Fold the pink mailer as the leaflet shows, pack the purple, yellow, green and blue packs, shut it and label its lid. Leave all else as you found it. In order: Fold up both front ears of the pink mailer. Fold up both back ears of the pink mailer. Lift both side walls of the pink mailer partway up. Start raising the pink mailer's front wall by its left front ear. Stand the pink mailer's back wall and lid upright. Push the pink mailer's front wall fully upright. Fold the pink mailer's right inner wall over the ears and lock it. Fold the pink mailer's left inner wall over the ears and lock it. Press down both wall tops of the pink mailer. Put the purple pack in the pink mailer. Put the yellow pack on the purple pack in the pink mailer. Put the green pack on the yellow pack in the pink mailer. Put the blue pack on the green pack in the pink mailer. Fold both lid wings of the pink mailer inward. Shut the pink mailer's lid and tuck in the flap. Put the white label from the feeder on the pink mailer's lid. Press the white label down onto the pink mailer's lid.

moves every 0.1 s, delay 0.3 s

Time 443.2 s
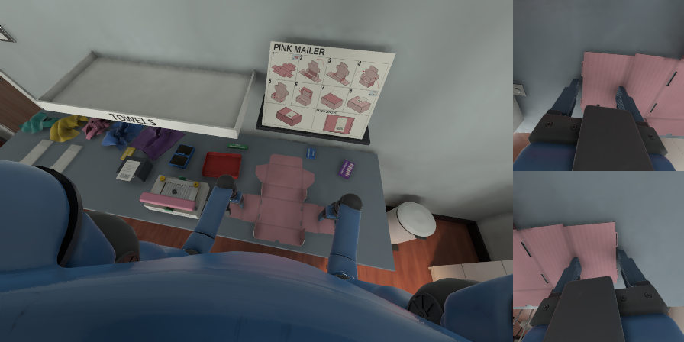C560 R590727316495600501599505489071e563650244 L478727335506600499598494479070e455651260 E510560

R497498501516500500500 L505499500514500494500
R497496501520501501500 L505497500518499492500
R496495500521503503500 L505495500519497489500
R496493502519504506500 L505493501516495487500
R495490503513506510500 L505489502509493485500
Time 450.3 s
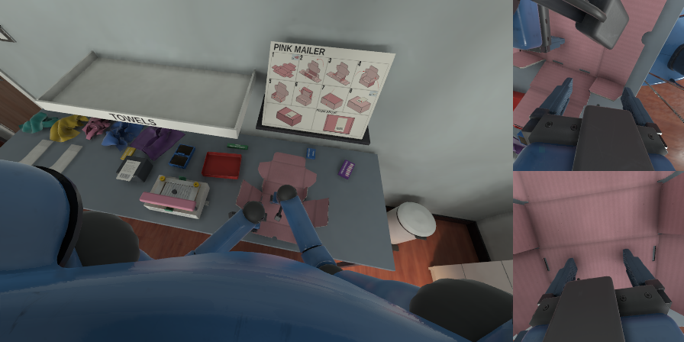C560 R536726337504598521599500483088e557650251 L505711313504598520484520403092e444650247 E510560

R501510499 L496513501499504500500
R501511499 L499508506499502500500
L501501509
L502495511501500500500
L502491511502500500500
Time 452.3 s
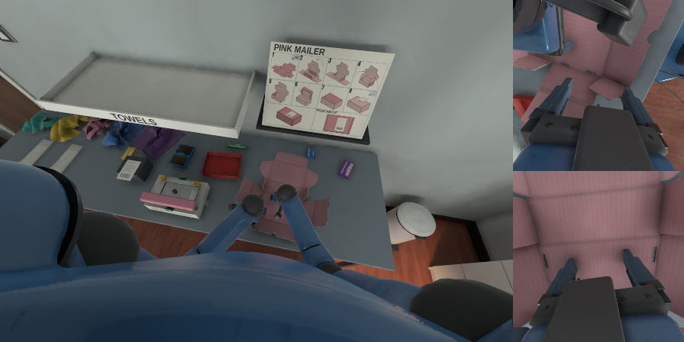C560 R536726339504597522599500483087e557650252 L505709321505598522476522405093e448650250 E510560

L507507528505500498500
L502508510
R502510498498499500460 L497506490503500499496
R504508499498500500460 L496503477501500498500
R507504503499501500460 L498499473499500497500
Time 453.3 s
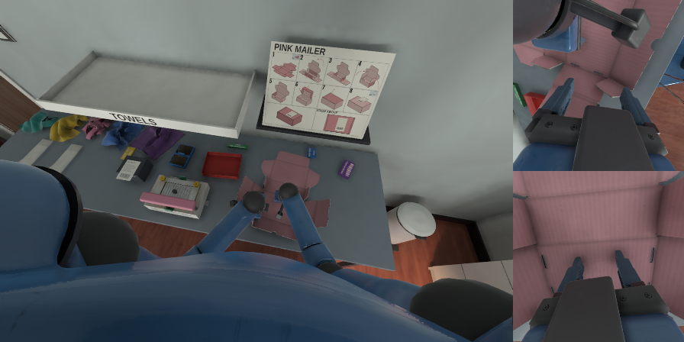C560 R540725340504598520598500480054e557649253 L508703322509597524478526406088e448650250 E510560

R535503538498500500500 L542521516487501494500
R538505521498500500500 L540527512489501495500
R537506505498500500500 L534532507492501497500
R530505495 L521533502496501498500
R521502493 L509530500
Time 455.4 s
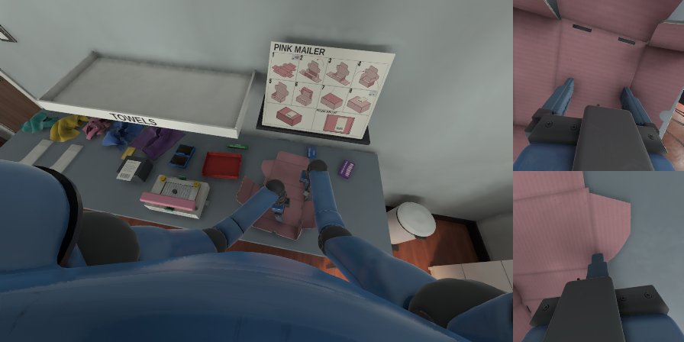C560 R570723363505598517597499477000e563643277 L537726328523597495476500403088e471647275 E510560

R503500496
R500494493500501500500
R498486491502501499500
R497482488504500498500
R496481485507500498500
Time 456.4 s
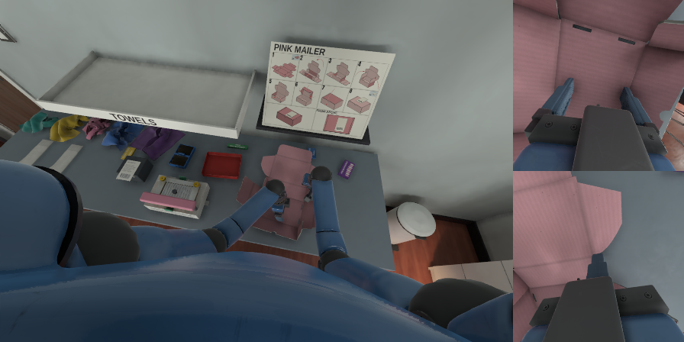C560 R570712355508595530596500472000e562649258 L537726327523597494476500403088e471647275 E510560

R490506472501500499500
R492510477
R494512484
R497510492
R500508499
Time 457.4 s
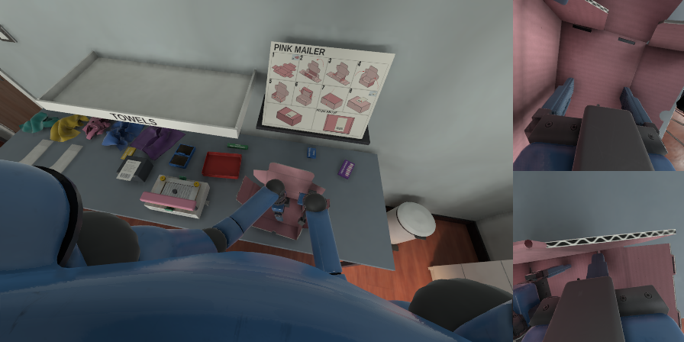C560 R564708336513590543596500472000e562650232 L537726328523597495476500403088e471647276 E510560

L473470490512501505500
L468473482513500505500
L465477477513499505500
L464479475512499505500
L464482478512499504500
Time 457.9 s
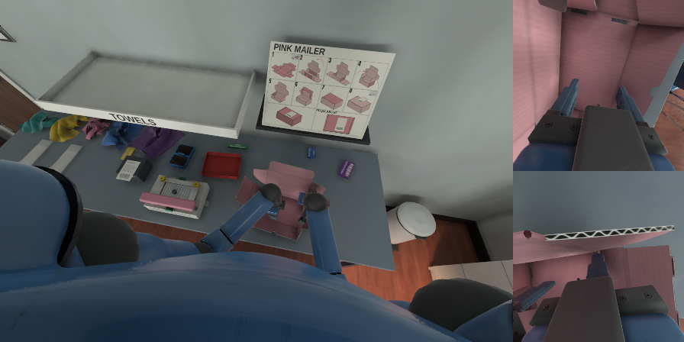C560 R563708336513590542596500472000e561650231 L527715324517598509474514404064e462650265 E510560

L466492490510499503500
L470503503508500501500
L483504515505500500500
L496501521
L505497524499500501500
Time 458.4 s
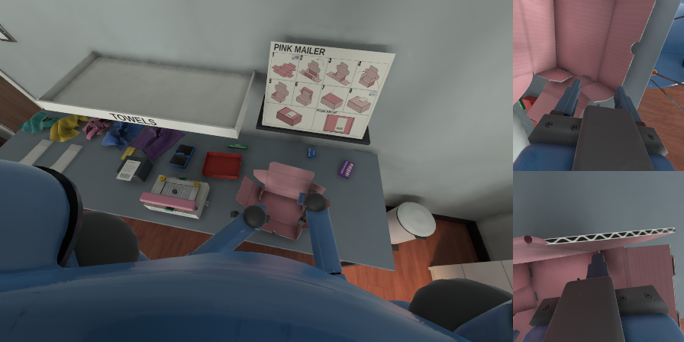C560 R564708336513590542596500472000e561650232 L508707315510595530474532409064e442649247 E510560

L508495525497500502500
L509498525495500502500
L509502523493500502500
L508506522489500503500
L508510520486500504500
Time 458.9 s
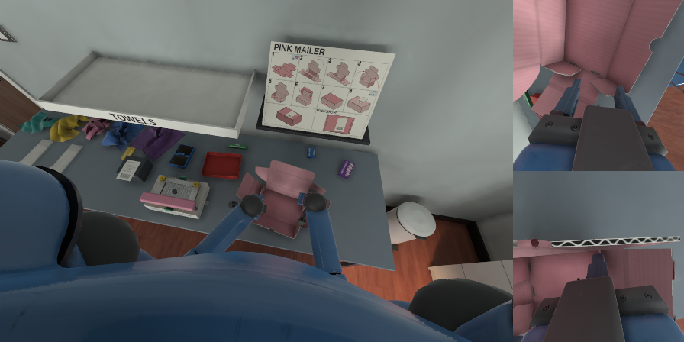C560 R563708336513590542596500472000e561650231 L507706326509595530473532409064e446650248 E510560

R501506501 L507512517485500505500
L505510513486500504500
L502508509491500502500
L501507504496500501500
L501505501
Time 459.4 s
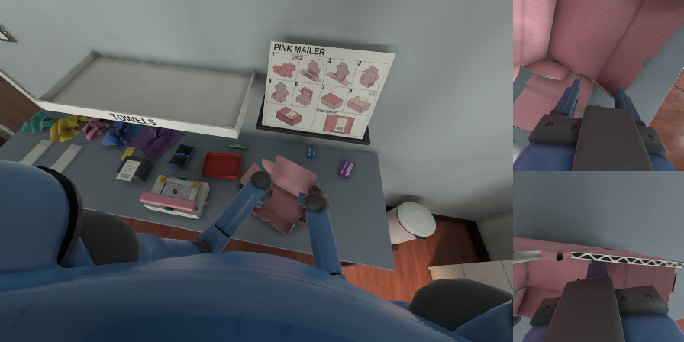C560 R563708336513590542596500472000e561650231 L510710336502600507472507404064e461650266 E510560

hold
hold
L500501501
L500499501
L500491500500502499500
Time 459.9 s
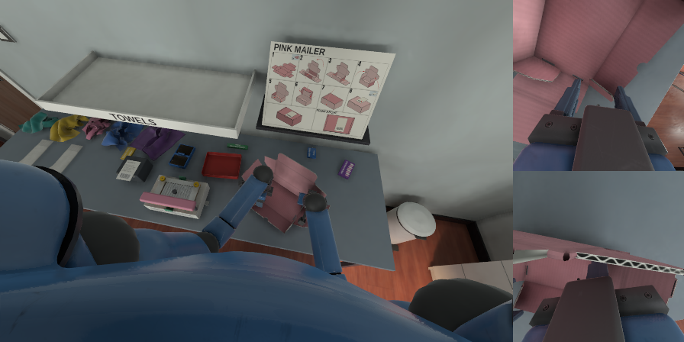C560 R563709336513590543596500472000e561650231 L511712337500600500472500404064e465649272 E510560

L501484499499505498500
L511485501498510496500
L522491505497516494500
L530499509496519493500
L534507510495519493500
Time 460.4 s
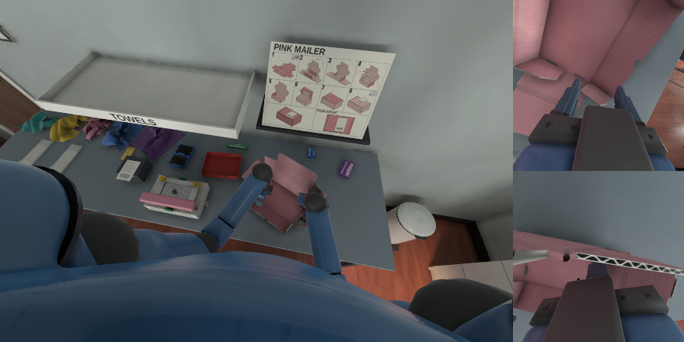C560 R563709336513590542596500472000e561650231 L512707337503600499466500406064e465649271 E510560

L533521507496513493500
L529534504497506494500
L521537501498502496500
L513533501499500498500
L506527500
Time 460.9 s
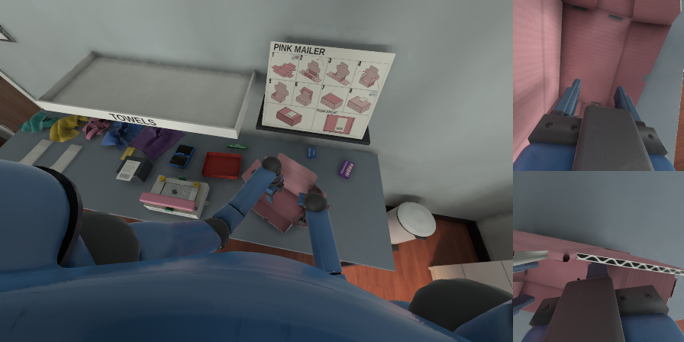C561 R563709335513590542596500472000e561650231 L528713341514599490440500420064e472645282 E510560

L501520499
L499511496500496500500
L499508492500492500500
L499508486499488500500
L499508481499486499500
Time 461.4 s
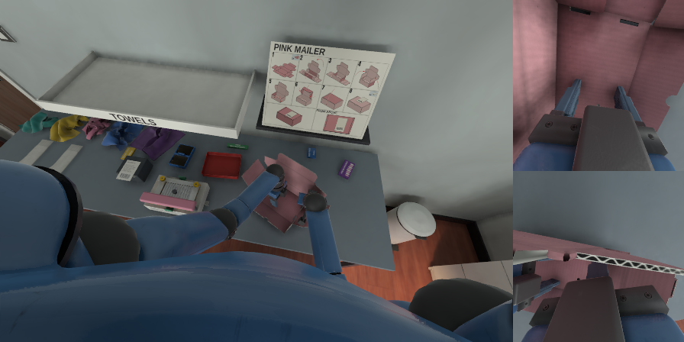C560 R563709336513590543596500472000e561650231 L533726341516598488440500420064e478642289 E510560

L499508479499486499500
L500509479500486499500
L501509481500486499500
L501507482499487499481
L500500486501491500500
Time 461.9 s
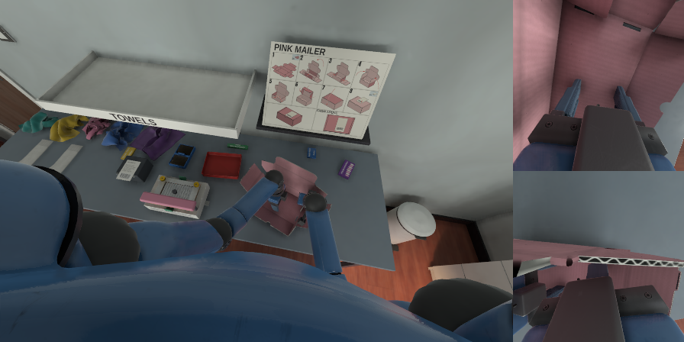C560 R563709335513590542596500472000e562650231 L533726336518598492459500409063e475645282 E510560

R502507502 L497490491504495500500
L493474494507497501500
R502508501 L487463491510498502500
R502509501 L479461487512498503500
L472464483513498504500
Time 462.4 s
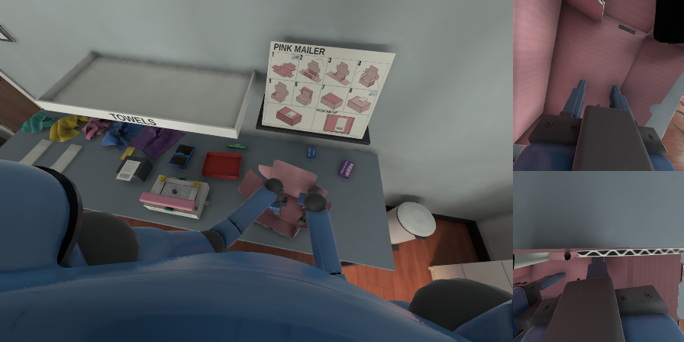C560 R563708336512590542596500472000e561650231 L532722329519598499474504404044e469648273 E510560

L466470483513499505500
L462479484513499504500
L462491487511499503500
L466501491508500503500
L479505496505500502500
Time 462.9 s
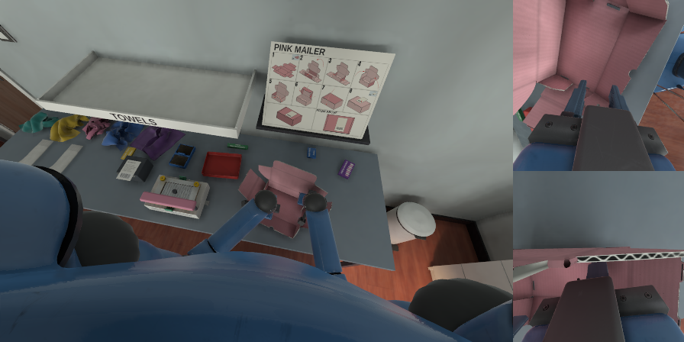C560 R563709336513590542596500472000e562650232 L518703321512597523475526406044e454651256 E510560

L492505500
hold
L501502502
hold
hold
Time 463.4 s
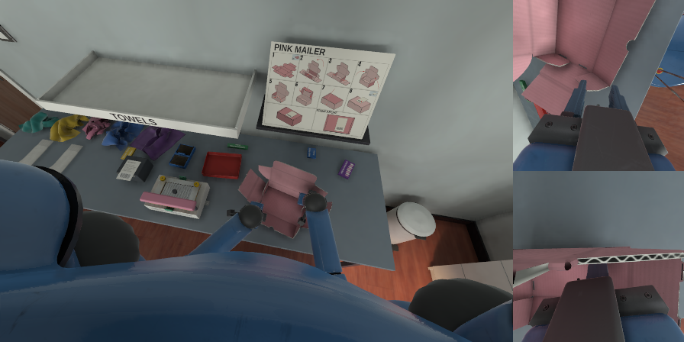C560 R564709336513590542596500472000e562650232 L506703317509594534475535410044e440649245 E510560

hold
hold
hold
L501501501
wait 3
L498502508499504500500
L496503515499508500500
L495503520500510500500
L495504521500511500500
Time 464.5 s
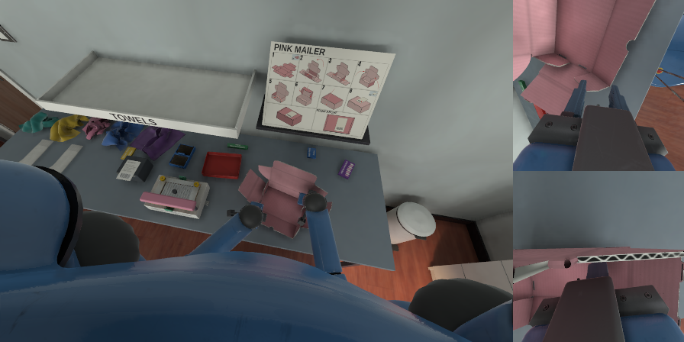C560 R563709336513590542596500472000e562650232 L506703317509594534475535410044e440649245 E510560

L498507517500507500500
L501509511500503500500
L503507507
L504504506
L504502508499500501500
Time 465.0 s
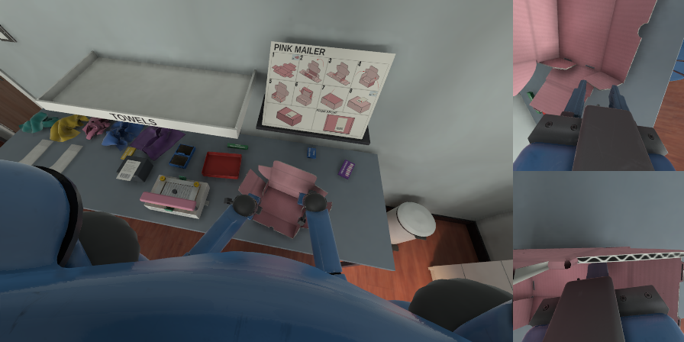C560 R563709336513590542596500472000e562650232 L503706325514594531461534415044e445649245 E510560

L505501510
L507500512498500501500
L507499513497500501500
L507500513496499502500
L507501513496499502500
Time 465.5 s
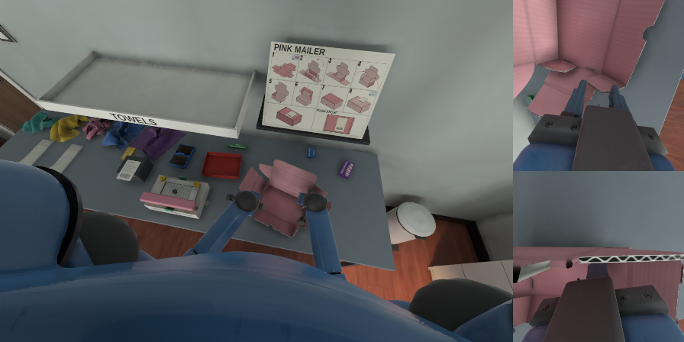C560 R564709336513590542596500472000e561650232 L505707329514594530459533415044e448650248 E510560

L507503514496500502500
L507504514496500502500
L506505512496500502500
L504505509497500501500
L502505506
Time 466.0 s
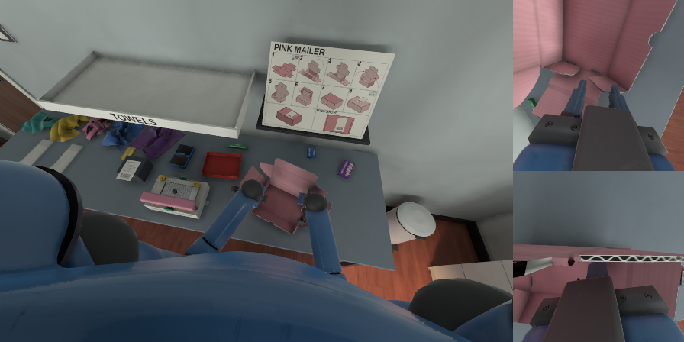C560 R564709336513589543596500472000e561650232 L508706335511597523459526413044e455651258 E510560

hold
hold
hold
L502506505500502500500
L504507508499504501500
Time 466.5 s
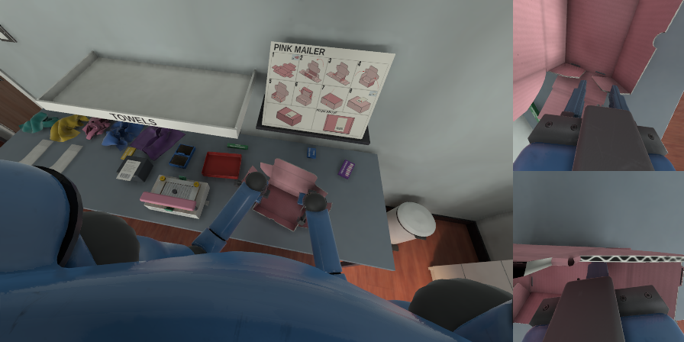C560 R564709336513589543596500472000e561650232 L510706339509598519458521411044e458650263 E510560

L506508512498504501500
L507509514497503501500
L506510514496502502500
L505511514495501503500
L504512513495500504500
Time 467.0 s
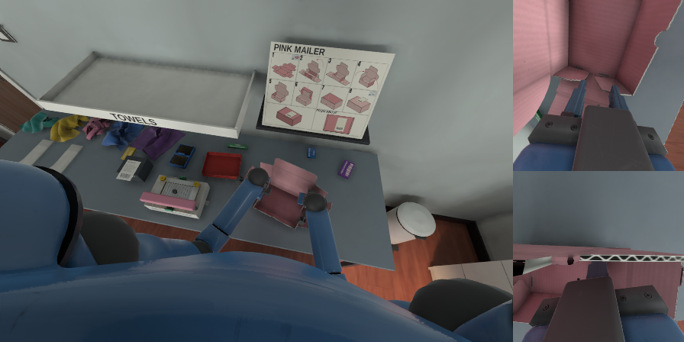C560 R563709336513589543596500472000e561650232 L512706342508598516454518413044e461650267 E510560

L503513512494500504500
L503513510494500503500
L502513508494500503500
L501511504
L499509501
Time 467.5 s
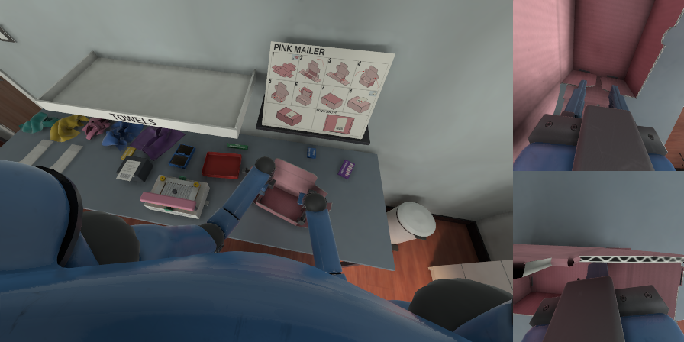C560 R563709336513590543596500472000e561650232 L515709349502600505453505412044e469647279 E510560

hold
L499509500499500500500
hold
hold
R502496499499500503540
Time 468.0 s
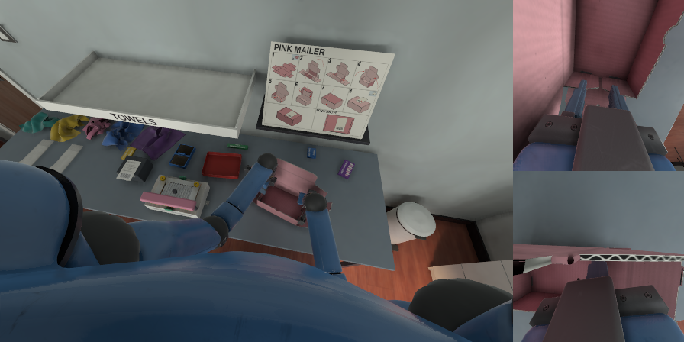C560 R564709337513589543596500472000e561650233 L515710351500600501453501412043e472645284 E510560

R505484495498501505540
R512474486499503509540
R519472475498504512540
R523473469498504514540
R526476468498504515540 L499510500499500501500
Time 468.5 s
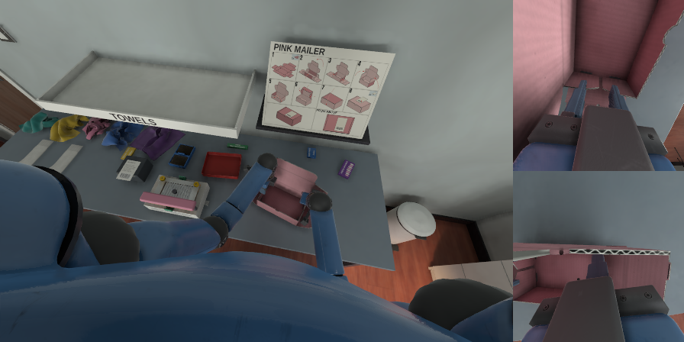C560 R565703334508591542596505471000e561650230 L515710351500600501453501412043e472645284 E510560

R530485470498505515529
R534495473498505516500
R537505476498505515500
R537513479497504513500
R531525484498503508500
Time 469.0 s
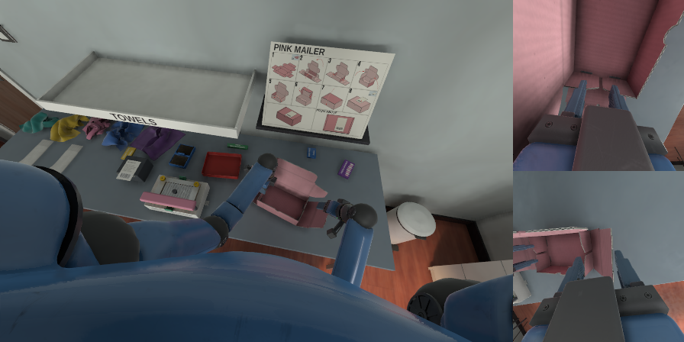C560 R579691316486591539588530463060e554649223 L515710351500600501452501412043e472645284 E510560

R522534491
R505535500
R489529508
R477512514498500497500
R471494517497500495500
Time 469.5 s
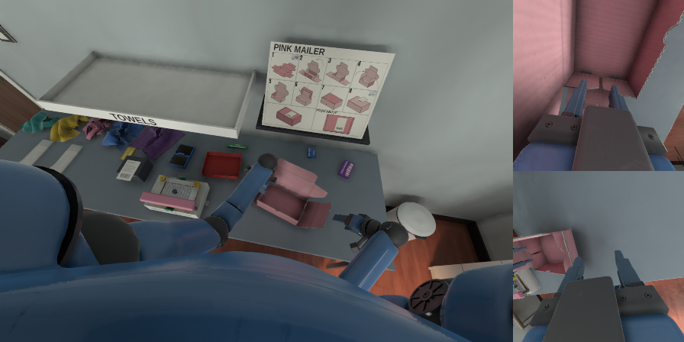C560 R594702307473588539580543458060e551650231 L515710351500600501452501412043e472645284 E510560

R468485519496500494500
R467485520496500494500
R466490521496500493500
R465497521495500492500
R465506521495500493500
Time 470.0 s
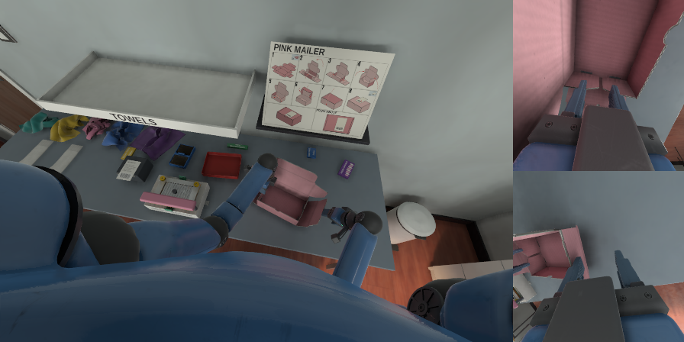C560 R580702315480592535583535456059e552649226 L515710351500600502452501412043e472645284 E510560

R466515521496499494500
R472522519497499498500
R479524514497499504500
R488524509496498509500
R495522505494497511485
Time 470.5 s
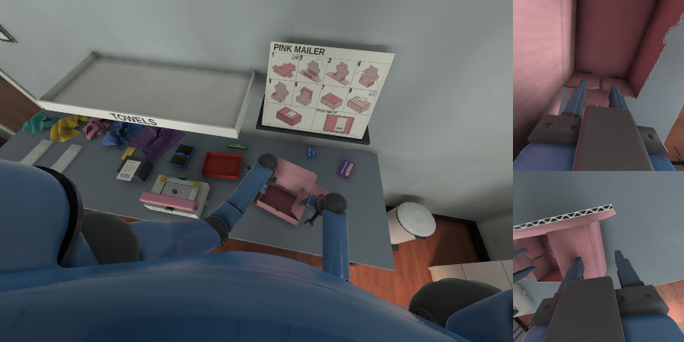C560 R562703324492596528586521454059e559650228 L515710351500600502453501412043e472645284 E510560

R497520503495498507500
R498520503497499500466
R499518502494500490500
R502514500490500482463
R505511500488500479500
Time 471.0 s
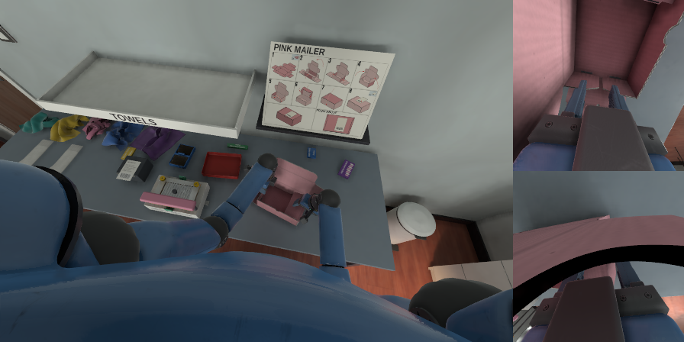C560 R556715327479596519585528455052e560651237 L515710351500600502452501412043e472645284 E510560

R509510498488500478500
R512510496490499481500
R514510494492499485500
R513510494495499490500
R513510493497499494500
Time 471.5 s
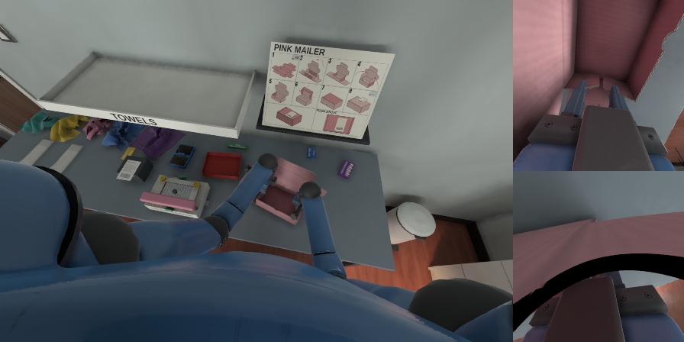C560 R558718327508600503588494452025e561650246 L516710352500600502452502412044e472645284 E510560

R511509494498499497500
R509509494499500497500 L498510498
R507509495498500496500
hold
R503508498
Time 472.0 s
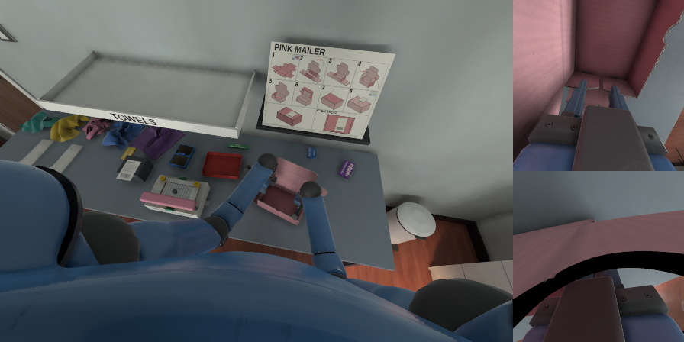C560 R560718326508600504588494453020e561650246 L516710351500600502452502412043e472645284 E510560

hold
hold
R503509498
R503511498 L499510499498500501516
R504513498
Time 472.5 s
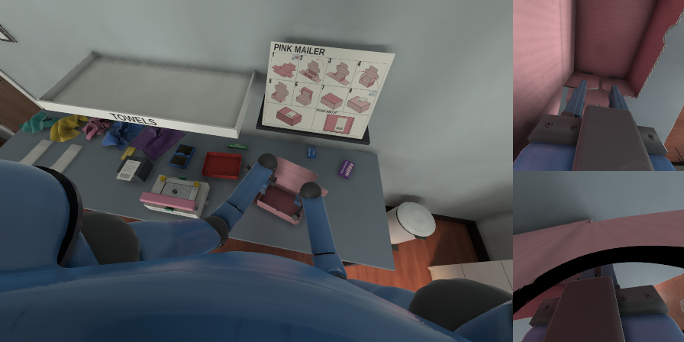C560 R561718326510599503588492453014e561650246 L516710351500600502452502412044e472645284 E510560

R504516498 L499508499
R504517498 L499502499
R504519498 L499496499
L499492500
L501488502500500500500
L501493502
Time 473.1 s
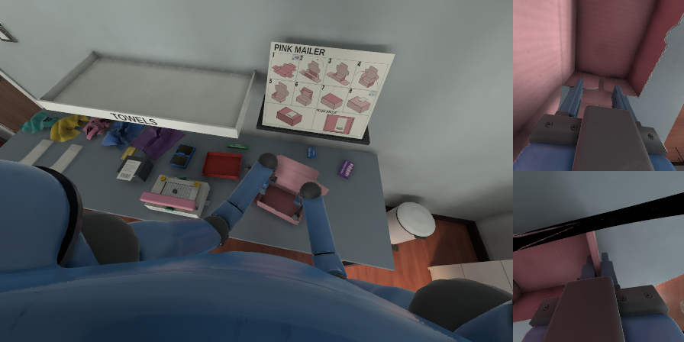C560 R561718326511599503588492454014e561651246 L516709352500600502452501412059e473645285 E510560

hold
hold
hold
hold
hold
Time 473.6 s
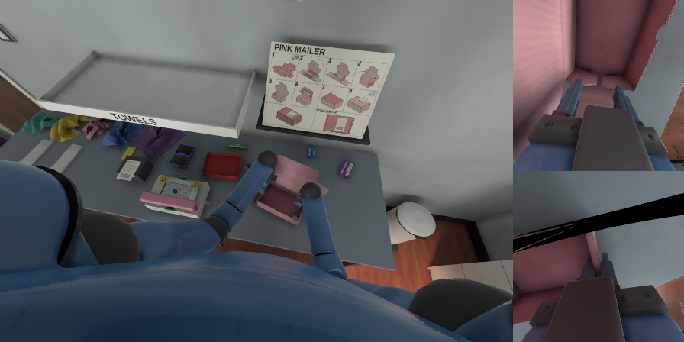C560 R561719326511599503588492454014e561651246 L515705350500600501452501412060e472645284 E510560

L502502503
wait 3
R503510498 L499499501499497499500
R503505498 L495496499498492498500
R502502496498498498500 L487491493496481496500
R502499493498494498500 L478485486493469494500
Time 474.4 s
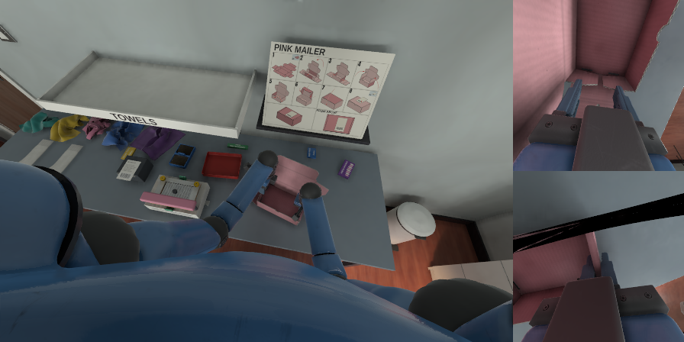C560 R561719326511599503588492454014e561650245 L515705351500600501452501412060e472645284 E510560

R501499489498492498500 L472482482492460492500
R500499488498491498500 L469481480492455491500
R500500488498490498500 L468482481491453490500
R500501489498490498500 L469484483491452490500
R500501491499491499500 L468490485491453490500
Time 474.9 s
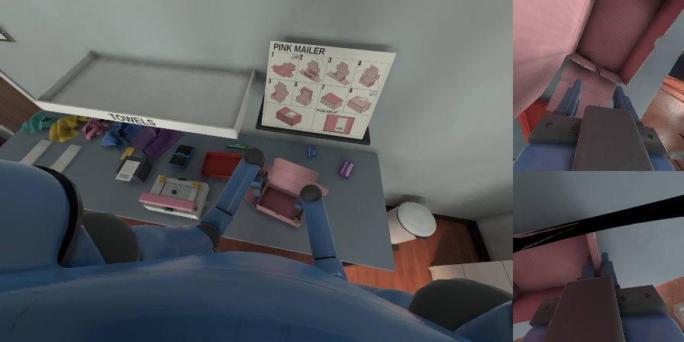C561 R561718322511599504591491460014e560651240 L506699344511599494496495400060e464648276 E510560

R501501493498492499500 L466497487492455490500
R501501493498493498500 L464502488493456489500
R500501494499495498500 L464505489493459490500
R499503495499496498500 L471505492494467492500
R500504496499496498500 L480503495497477495500
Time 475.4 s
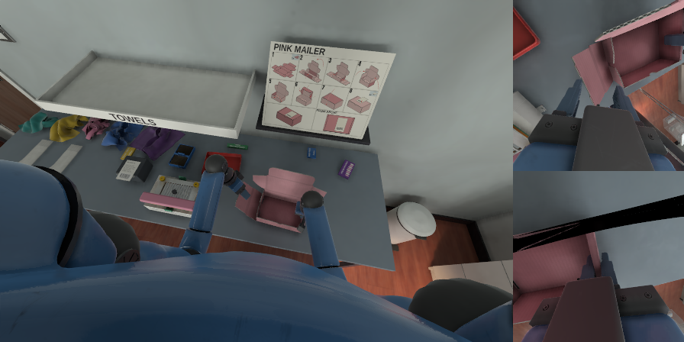C561 R561718317510599505597491476014e561651235 L488692335535594500572473436060e454651257 E510560

R501505498 L490502498499488498500
R501506499 L497501499
L500501500
hold
hold
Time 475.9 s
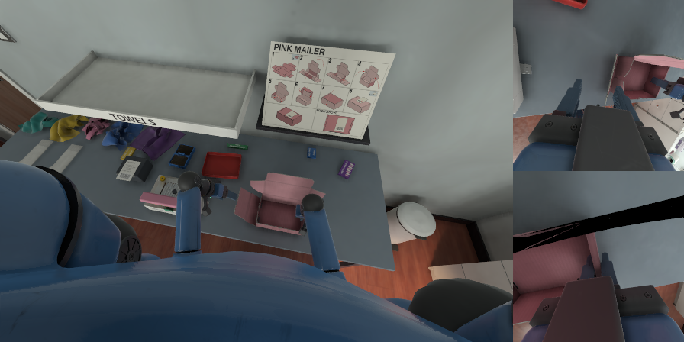C560 R561719316510599506598492482014e561650233 L474693331544589514589458484060e456650244 E510560

hold
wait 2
L499499500
L499499499
hold
hold
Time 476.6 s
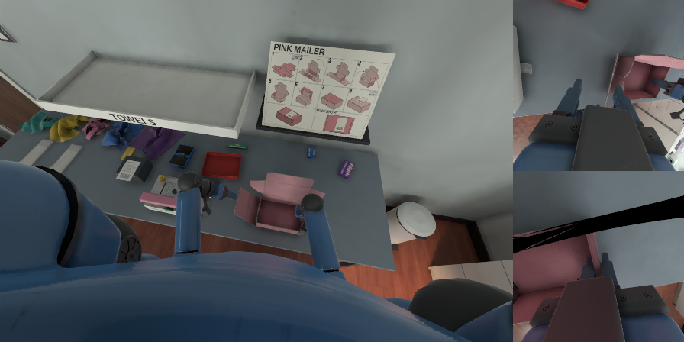C560 R561719316510599506598492482014e561650233 L474693331544589514589458484060e456650244 E510560

L494510503
L488520506499501500500
L488529506
L494533504
L510526500
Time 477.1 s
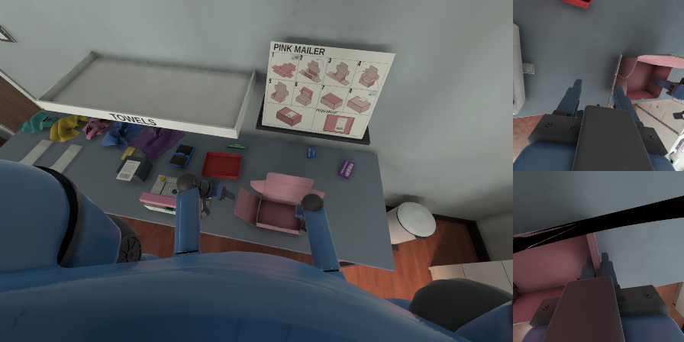C560 R560719316510599506598492482014e561650233 L472696331544589514589458484060e456650244 E510560

L525514496501500502500
L532498493501500504500
L534485494501500505500
L535482494501500506500
L536485494502500507500
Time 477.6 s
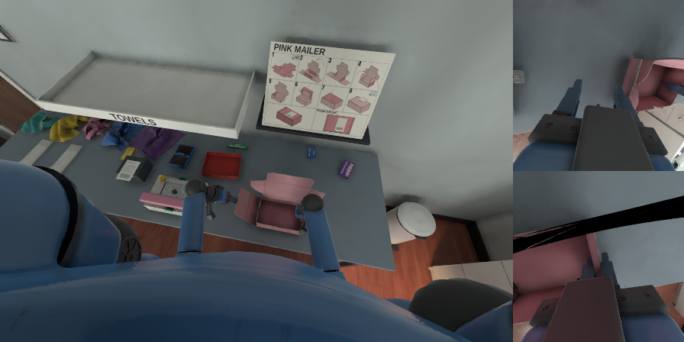C560 R561719316510599506598492482014e561650233 L477708331542590513590460483060e455650245 E510560

L537490494502500508500
L538495494501500508500
L537503494501500507500
L535512494501500505500
L528519495497501501500
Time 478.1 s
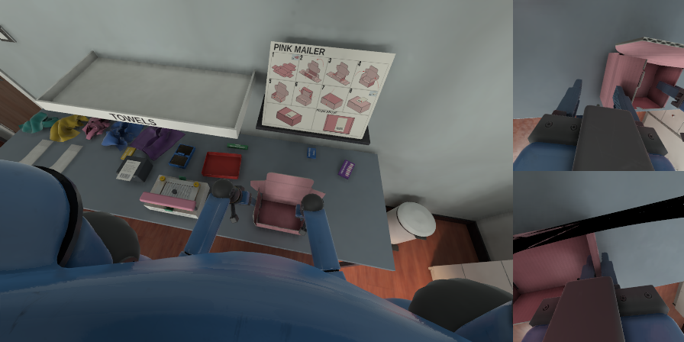C560 R561719316510599506598491482014e561650233 L497701328529594516595474482060e450650244 E510560

L520523496493502497500
L511523498491502495500
L505521500490502495484
L503520500493502498500
L503519500498501504466
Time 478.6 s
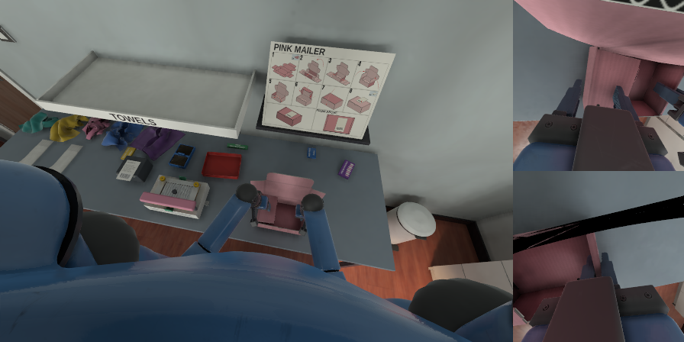C560 R561719316510599506598491482014e561650233 L512709325526596511595476482060e451650252 E510560

L500516500502500513500
L497512501504500521460
L491508502505500525460
L490506503505500524500
L492505503504500518500
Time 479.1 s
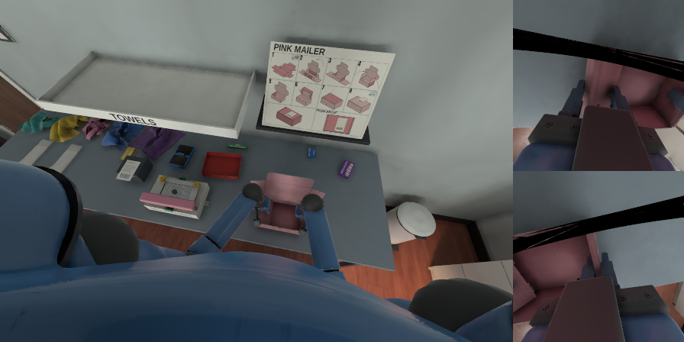C560 R561719316510599506598491482014e561650233 L512719325516599504597485481042e455651258 E510560

L491504503503500514500
L490504503502500509500
L491504502501500505500
L493505502501500503500
L497505501500500501500
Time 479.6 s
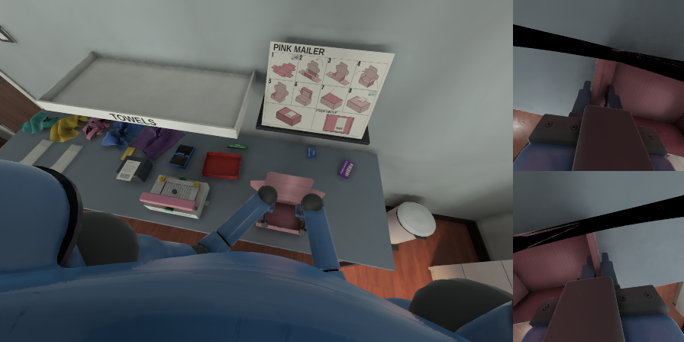C560 R560719316510599506598491482014e561650234 L509719326490599509598511482028e460650264 E510560

hold
L497505501501500503500
L497505501501500503490
hold
hold
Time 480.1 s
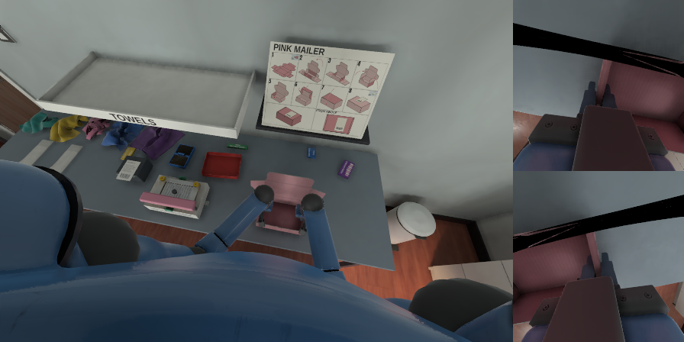C560 R561719316510599506598491482014e561650234 L508719326493599509598508482014e459650262 E510560

hold
hold
L496508501
L496511501
L496515501
L496519501
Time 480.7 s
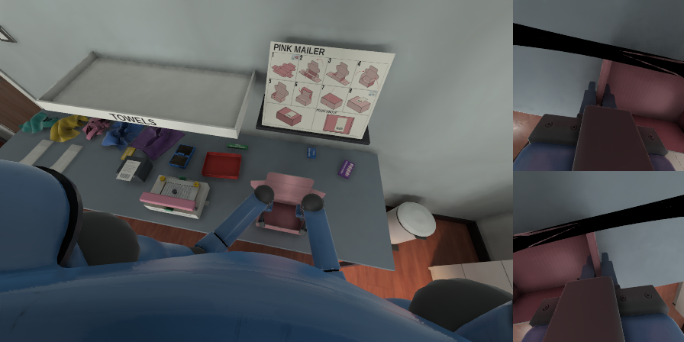C560 R561719316510599506598491482014e561650234 L508719326493599509598508481013e459650262 E510560

L496520501
L495520501
hold
hold
R500504500 L496514500
